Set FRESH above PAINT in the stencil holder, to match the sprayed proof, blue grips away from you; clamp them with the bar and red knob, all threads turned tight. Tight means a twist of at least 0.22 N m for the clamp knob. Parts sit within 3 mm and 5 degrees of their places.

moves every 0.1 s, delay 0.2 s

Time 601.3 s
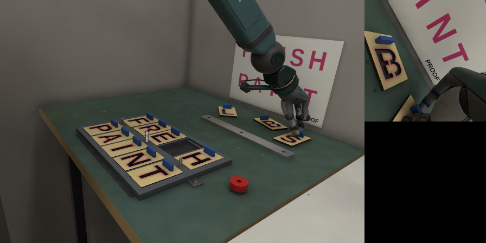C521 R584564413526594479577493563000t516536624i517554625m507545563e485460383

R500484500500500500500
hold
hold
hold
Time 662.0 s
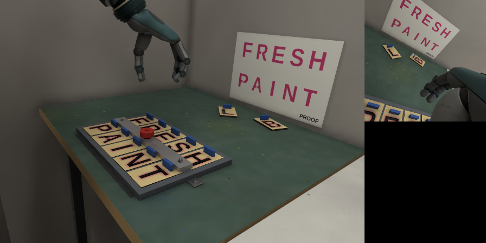C521 R490527396500600508596498526060t515509624i524584626m506584625e482390387

R502494502497496500500
R501497501
hold
hold
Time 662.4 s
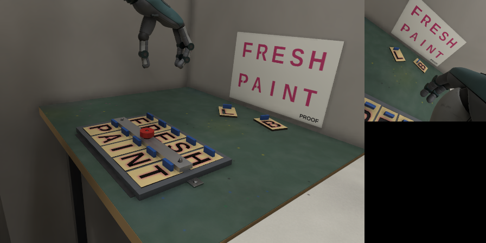C521 R491521397500600500593500537060t515509624i524584626m506584625e477381387

hold
hold
hold
hold
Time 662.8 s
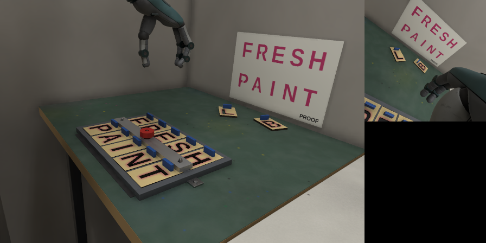C521 R491521397500600500593500537060t515509624i524584626m506584625e477381387

hold
hold
hold
hold
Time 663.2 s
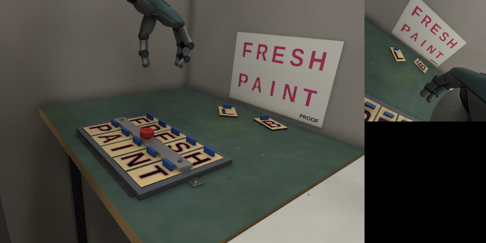C521 R491521397500600500593500537060t515509624i524584626m506584625e477381387

done
